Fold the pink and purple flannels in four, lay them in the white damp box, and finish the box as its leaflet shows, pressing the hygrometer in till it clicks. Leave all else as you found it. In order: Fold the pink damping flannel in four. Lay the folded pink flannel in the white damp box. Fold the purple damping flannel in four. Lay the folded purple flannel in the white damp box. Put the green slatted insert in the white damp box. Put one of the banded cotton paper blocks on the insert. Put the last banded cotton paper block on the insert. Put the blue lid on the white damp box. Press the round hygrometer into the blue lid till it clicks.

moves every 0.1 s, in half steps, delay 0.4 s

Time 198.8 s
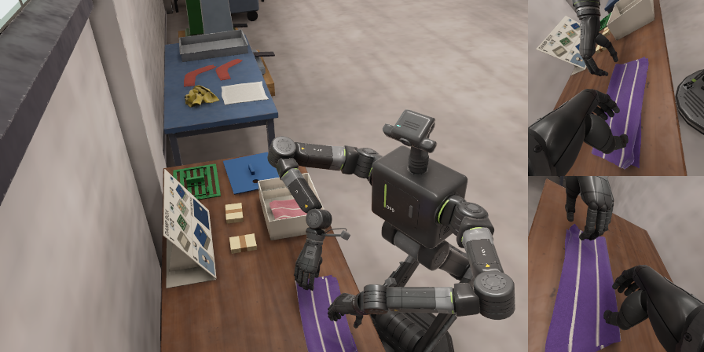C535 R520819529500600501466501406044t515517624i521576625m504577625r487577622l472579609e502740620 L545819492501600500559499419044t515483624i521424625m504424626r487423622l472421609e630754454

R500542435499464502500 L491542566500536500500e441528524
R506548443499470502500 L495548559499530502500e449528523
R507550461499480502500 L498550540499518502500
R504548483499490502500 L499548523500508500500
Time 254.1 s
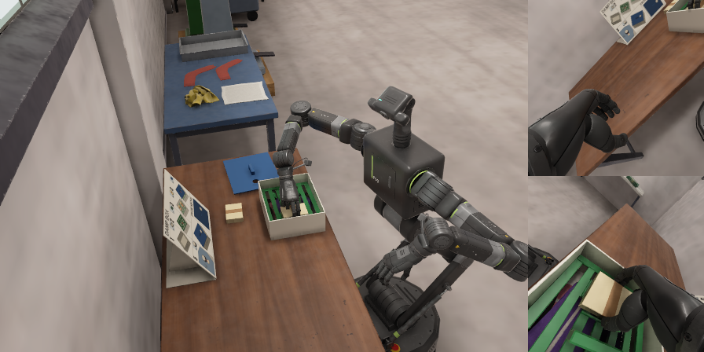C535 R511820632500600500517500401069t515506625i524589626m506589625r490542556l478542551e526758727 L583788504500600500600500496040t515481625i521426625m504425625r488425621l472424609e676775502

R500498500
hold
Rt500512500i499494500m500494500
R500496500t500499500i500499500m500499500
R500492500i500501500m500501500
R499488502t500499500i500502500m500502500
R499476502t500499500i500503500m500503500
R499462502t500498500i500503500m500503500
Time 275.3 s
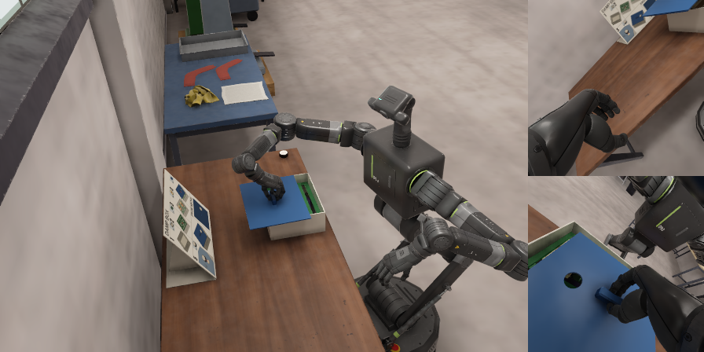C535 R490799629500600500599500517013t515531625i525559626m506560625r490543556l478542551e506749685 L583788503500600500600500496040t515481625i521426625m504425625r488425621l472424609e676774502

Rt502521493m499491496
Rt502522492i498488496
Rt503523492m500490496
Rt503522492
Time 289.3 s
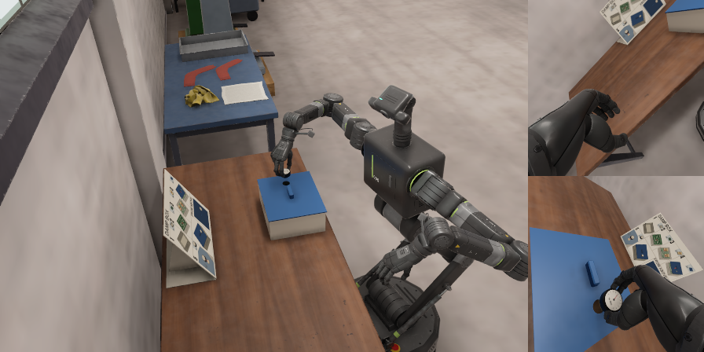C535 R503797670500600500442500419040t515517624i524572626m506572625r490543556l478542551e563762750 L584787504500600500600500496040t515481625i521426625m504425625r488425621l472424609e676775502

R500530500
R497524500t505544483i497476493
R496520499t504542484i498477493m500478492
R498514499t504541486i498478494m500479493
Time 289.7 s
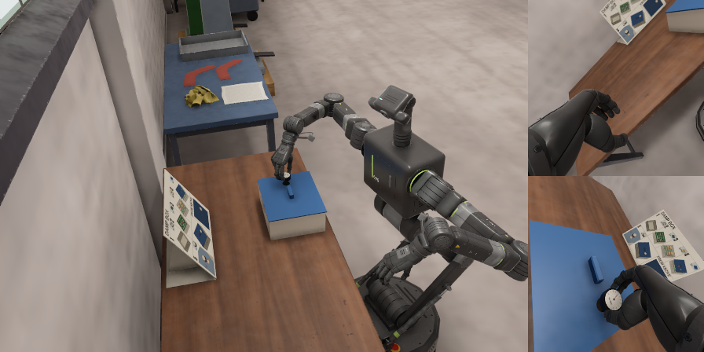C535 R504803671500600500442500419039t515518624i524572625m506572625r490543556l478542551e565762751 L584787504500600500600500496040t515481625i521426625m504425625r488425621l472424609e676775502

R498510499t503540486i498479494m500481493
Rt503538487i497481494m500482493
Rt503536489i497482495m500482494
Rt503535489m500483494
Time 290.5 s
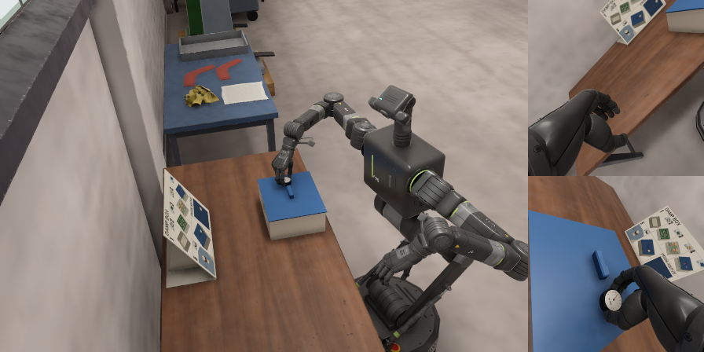C535 R504809671500600500442500419039t515517624i524572625m506571625r490543556l478542551e565761751 L583787504500600500600500496040t515481625i521426625m504425625r488425621l472424609e676775502

R497514497t503538488i497482495m500482494
R497518500t504541487i497481495m500482494
R497522500500500500500t504544484i497480494m500481493
Rt505545483i498478493m499479491
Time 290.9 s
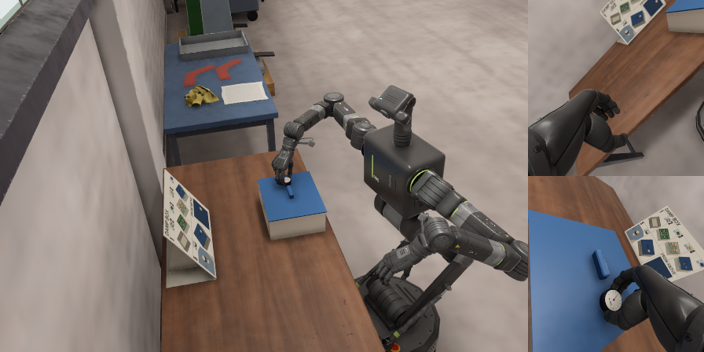C535 R504809671500600500442500419039t515517625i524571625m506571625r490543556l478542551e565761751 L584787504500600500600500496040t515481625i521426625m504425625r488425621l472424609e676775502

Rt505546483
Rt505547482i497478493m499479491
hold
hold
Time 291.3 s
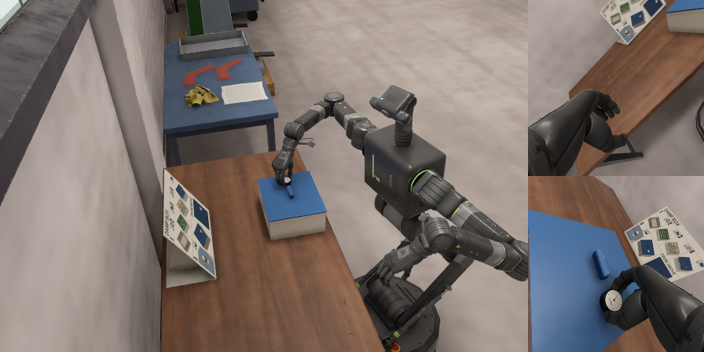C535 R504809671499600499442499419039t515516624i524571625m506571625r490543556l478542551e565761751 L584788504500600500600500496040t515481625i521426625m504425625r488425621l472424609e676775502

R497508500t503528493i499487497m501488496
R497500500t501503500i501499500m500499500
R497498500t500499500i501501500m500501500
R498496499t500499500i500502500
R500490500499500502500t500499500i500502500m500502500
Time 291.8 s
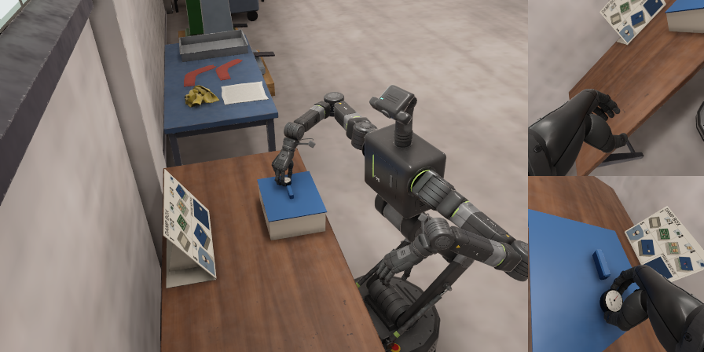C535 R504809670500600500442500419039t514516624i523570625m505570624r490543556l478542551e565761751 L584788504500600500600500496040t515481625i521426625m504425625r488425621l472424609e675775502

R500482500t500499500i500503500m500503500
R498468499t500496499i500508500m500508500r500499502l500499501e499506502
R498456499t500495499i499511500m501511500r500498506l500498505e496508499
R498456499t500497500r500499504l500499504
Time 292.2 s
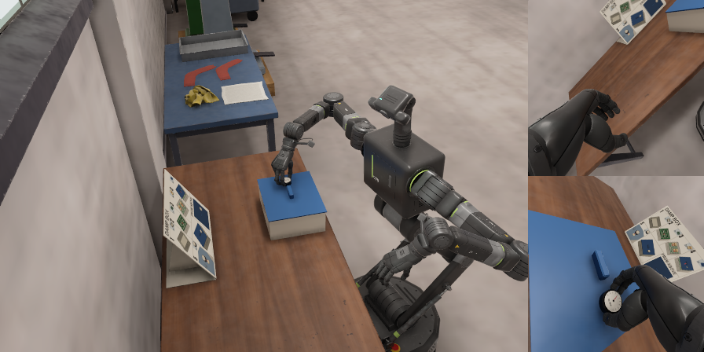C535 R504809670500600500442500419044t515513624i525572625m505571625r490543556l478542551e565761751 L583788504500600500600500496040t515481625i521426625m504425625r488425621l472424609e676775502

R497462500m501505500r500498506l501499506
R499456507r500499505
R500442516500504500500t500501500l501499504
R501426530500508500500l500500502
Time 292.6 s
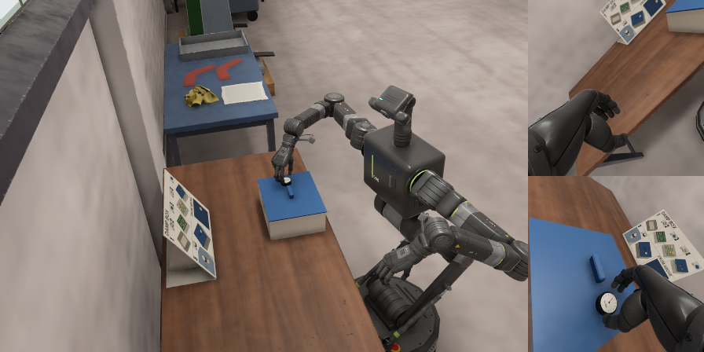C535 R504802670499600499442499419057t515509624i524581625m506581625r490542560l478540553e565762751 L584787504500600500600500496040t515481625i521426625m504425625r488425621l472424609e676775502

R504420542500510497500r500500501
R504426542500510497500
R502442535501508498500
R499468520
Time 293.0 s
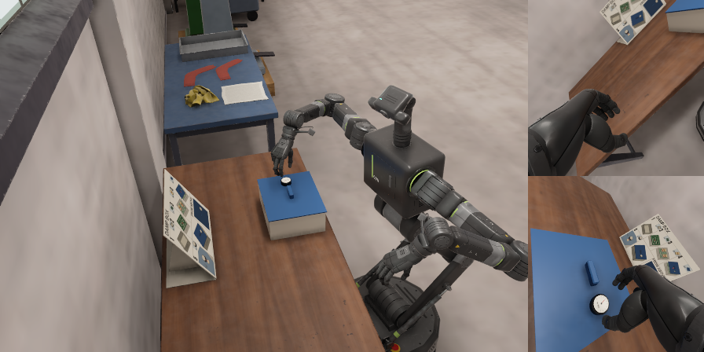C535 R504792673499600499440499420060t515509624i524584625m506584625r490541565l479539559e566762751 L584787504500600500600500496040t515481625i521426625m504425625r488425621l472424609e676775502

R499488507
hold
hold
hold
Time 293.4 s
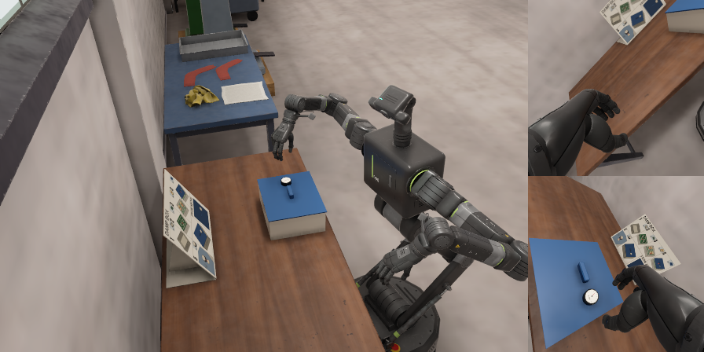C535 R505778681500600499435499424060t515509624i524584625m506584625r490541566l479539559e567763751 L584787504500600500600500496040t515481625i521426625m504425625r488425621l472424609e676775502

hold
hold
hold
hold
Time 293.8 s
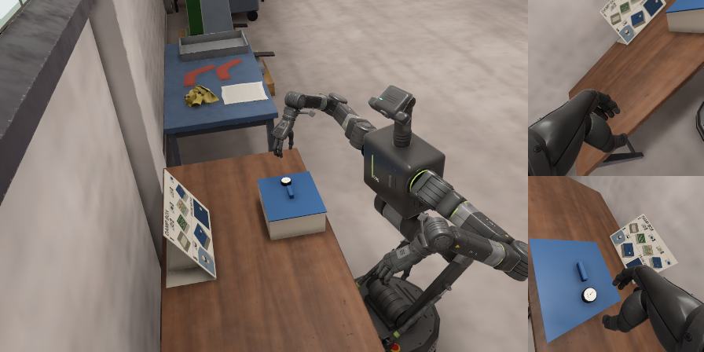C535 R505778681500600500435500424060t515509624i524584625m506584625r490541566l479539559e567763751 L584787504500600500600500496040t515481625i521426625m504425625r488425621l472424609e676775502

hold
hold
hold
hold
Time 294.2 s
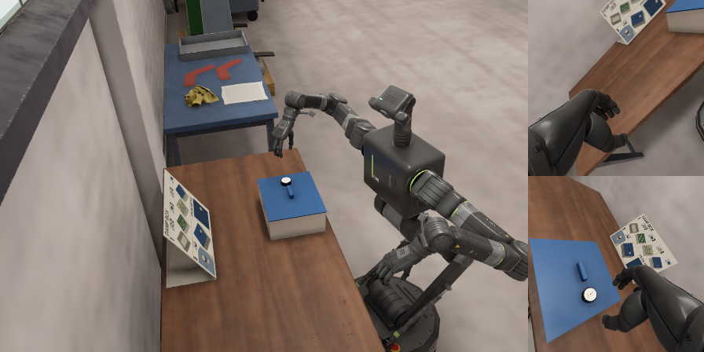C535 R505778681500600500435500424060t515509624i524584625m506584625r490541566l479539559e567763751 L584787504500600500600500496040t515481625i521426625m504425625r488425621l472424609e676775502

hold
hold
hold
hold
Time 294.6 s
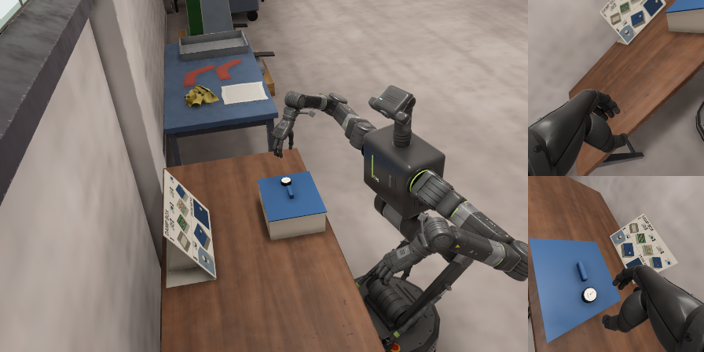C535 R505778681500600500435500424060t515509624i524584625m506584625r490541566l479539559e567763751 L584787504500600500600500496040t515481625i521426625m504425625r488425621l472424609e676775502

done
